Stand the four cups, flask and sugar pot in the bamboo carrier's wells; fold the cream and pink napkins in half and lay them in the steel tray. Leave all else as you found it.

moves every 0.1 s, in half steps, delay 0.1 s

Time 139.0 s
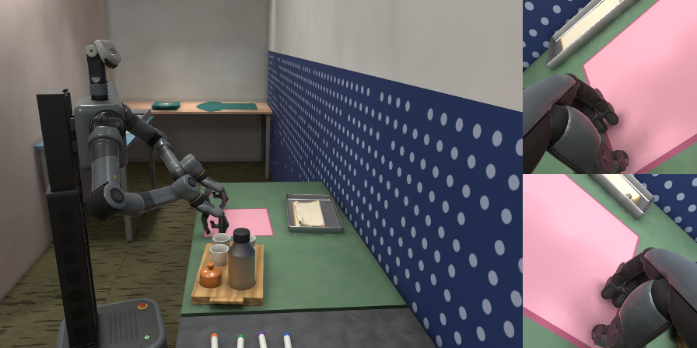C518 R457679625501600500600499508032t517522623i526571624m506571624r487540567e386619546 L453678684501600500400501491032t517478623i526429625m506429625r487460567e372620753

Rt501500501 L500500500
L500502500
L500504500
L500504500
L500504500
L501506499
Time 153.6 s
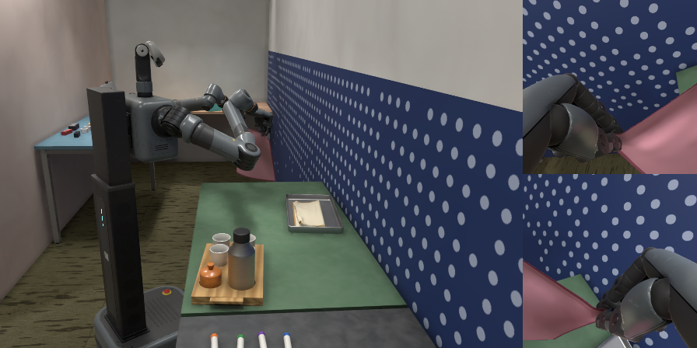C518 R507603731518598510583479552000t517537624i524551625m506547624r486543556e488607637 L476604782517598511417520448000t516459624i524447626m506450624r486457556e365589801

R501500499 L501500499 B501501424
B501501421
R501500499500502500500 B500501420
B500501422
Rm500495498 B501501427
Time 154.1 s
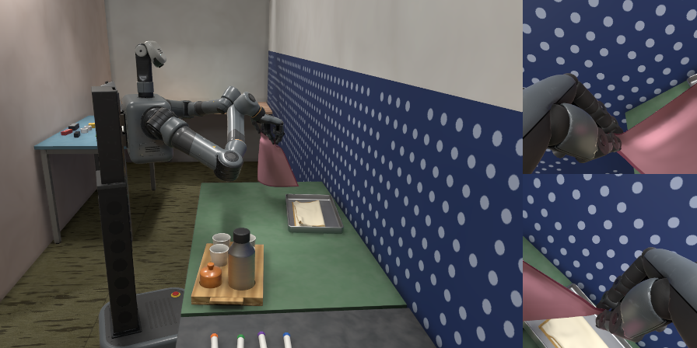C518 R518603689520598505595480525000t517537624i524551625m506547624r486543556e473607606 L503604747519598505405520475000t516459624i524448625m506450624r486457556e401589798

B501501432
B500501437
B500501445
R497500500 L497498500 B501501456
R497500503 L497498503 B501501467
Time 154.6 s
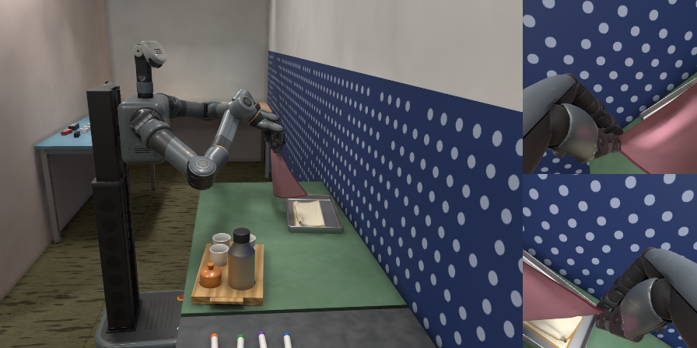C518 R517603654521598500598479502000t517537624i524551625m506546624r486543556e453607583 L516604713520598500402520498000t515459624i524448625m506449625r486457556e431589787

B501501477
B501501488
R501498504500498500500 L499500504
hold
hold
